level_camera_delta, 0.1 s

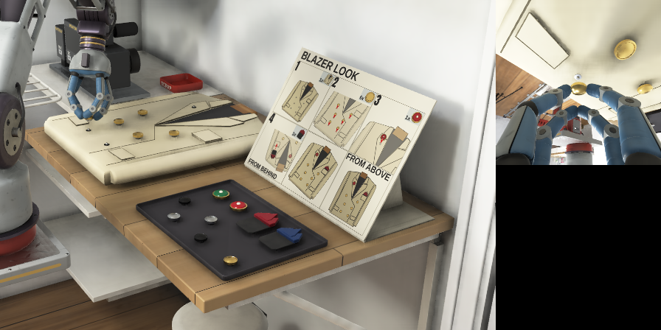R -363 656 1764, -5 89 -44, 99 0 -11, 20, tips 18 -17 146, 18 19 146, -18 4 146, -18 -7 146. Camera 744, 1 40 91, 100 -3 0

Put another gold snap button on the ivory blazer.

R500500500500500500485t500507498i500491497m500492496r500508497
